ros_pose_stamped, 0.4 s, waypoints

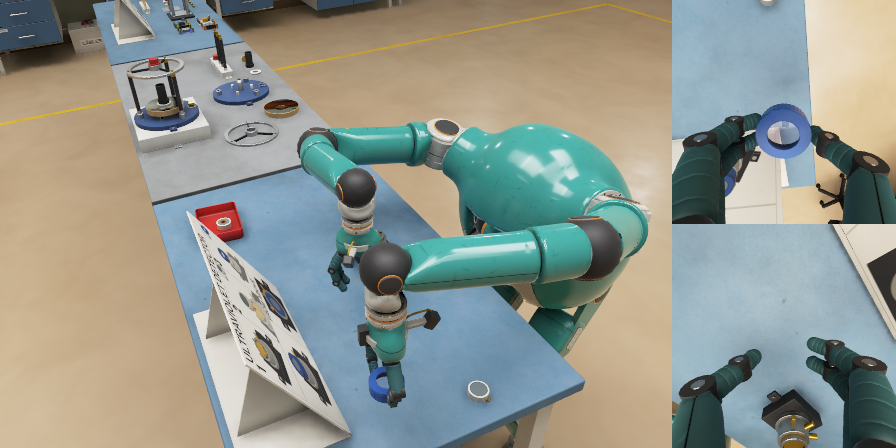R 494 -55 87, -1 0 -100, 65 -76 0, 49, tips 0 -34 145, 12 33 147, -12 32 147. L 639 201 138, -1 0 -100, 40 92 0, 47, tips 0 33 145, 12 -31 147, -12 -31 146. Base. Camera 1011 641 861, -45 -68 -58, -81 59 -5
right_pose: {position: {x: 0.4942, y: -0.0549, z: 0.0869}, orientation: {x: -0.939, y: -0.345, z: 0.004, w: 0.001}}
right_gripper: {position: 0.0490}
right_thumb: {thumb_x: 0.0000, thumb_y: -0.0335, thumb_z: 0.1454}
right_index: {index_x: 0.0115, index_y: 0.0328, index_z: 0.1468}
right_middle: {middle_x: -0.0115, middle_y: 0.0323, middle_z: 0.1468}
left_pose: {position: {x: 0.6393, y: 0.2015, z: 0.1383}, orientation: {x: -0.203, y: -0.979, z: -0.001, w: 0.003}}
left_gripper: {position: 0.0473}
left_thumb: {thumb_x: 0.0000, thumb_y: 0.0332, thumb_z: 0.1449}
left_index: {index_x: 0.0115, index_y: -0.0313, index_z: 0.1467}
left_middle: {middle_x: -0.0115, middle_y: -0.0311, middle_z: 0.1464}
base: {forward: 0.0000, left: 0.0000, turn_left: 0.000}

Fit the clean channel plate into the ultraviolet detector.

right_pose: {position: {x: 0.4699, y: 0.0849, z: 0.0855}, orientation: {x: -0.876, y: -0.482, z: 0.004, w: 0.003}}
right_thumb: {thumb_x: 0.0000, thumb_y: -0.0337, thumb_z: 0.1454}
right_index: {index_x: 0.0115, index_y: 0.0329, index_z: 0.1467}
left_pose: {position: {x: 0.6393, y: 0.2014, z: 0.1381}, orientation: {x: -0.203, y: -0.979, z: -0.001, w: 0.003}}
left_gripper: {position: 0.0326}
left_thumb: {thumb_x: 0.0000, thumb_y: 0.0022, thumb_z: 0.1348}
left_index: {index_x: 0.0115, index_y: -0.0062, index_z: 0.1394}
left_middle: {middle_x: -0.0115, middle_y: -0.0068, middle_z: 0.1392}
